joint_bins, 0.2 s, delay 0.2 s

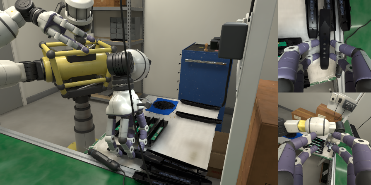R joints 108 47 -48 128 81 -80 118, 611 -136 413, 74 55 -40, 67 -66 33, 59, tips 29 -42 235, 29 42 235, -29 42 235, -29 -42 235. L joints 101 -12 -70 35 69 -93 162, 961 -97 36, 27 -4 -96, 45 -88 16, 37, tips 29 31 234, 29 -31 234, -29 -32 234, -29 31 234. Torso joints 306. Camera 1560 -431 533, -79 50 -35, 53 85 1

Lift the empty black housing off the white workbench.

128 128 128 128 128 128 128 74 128 128 128 128 128 128 128 128 128 128 128 128 130 127 129 126 128 127 127 25 128 131 128 128 124 129 128 124 129 128 133 129 128
